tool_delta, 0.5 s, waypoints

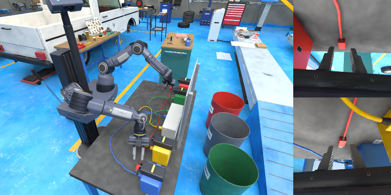R -42 772 468, -5 82 -57, 100 0 -8, 33. L 231 773 1206, 27 82 51, -88 0 47, 33. Base. Camera 1665, 0 60 80, 100 0 0

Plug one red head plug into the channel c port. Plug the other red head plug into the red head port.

R498500547499500499500 L501500543 B500500500
